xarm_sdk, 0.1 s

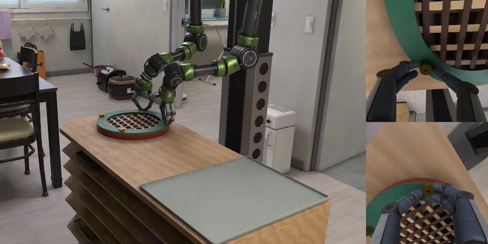R 416 -159 892, 0 0 -100, -81 59 0, 15, tips 0 -16 145, 12 18 146, -12 14 145. L 427 61 895, 0 0 -100, -19 -98 0, 32, tips 0 25 145, 12 -23 147, -12 -25 146. Base. Camera 1510 1632 1527, -57 -76 -32, -81 59 3
right.set_servo_cartesian([416.0, -158.9, 891.7, 180.0, 0.1, -126.1])
right.set_gripper_position(98)
right.move_thumb(0.0, -15.6, 144.7)
right.move_index(11.5, 18.5, 146.4)
right.move_middle(-11.5, 13.5, 145.4)
left.set_servo_cartesian([427.2, 60.9, 895.4, -179.8, 0.0, -11.1])
left.set_gripper_position(215)
left.move_thumb(0.0, 24.6, 144.9)
left.move_index(11.5, -23.4, 146.5)
left.move_middle(-11.5, -25.4, 146.0)
base.move(0.0, 0.0, 0.0)

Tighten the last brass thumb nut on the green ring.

right.set_servo_cartesian([415.8, -159.3, 892.2, 179.9, 0.1, -134.6])
right.set_gripper_position(0)
right.move_thumb(0.0, -2.9, 140.1)
right.move_index(11.5, 4.9, 142.3)
right.move_middle(-11.5, 7.3, 143.3)
left.set_servo_cartesian([427.0, 61.0, 904.5, -179.8, 0.0, -11.0])
left.set_gripper_position(218)
left.move_thumb(0.0, 25.3, 145.9)
left.move_index(11.5, -23.6, 146.5)
left.move_middle(-11.5, -24.5, 146.5)
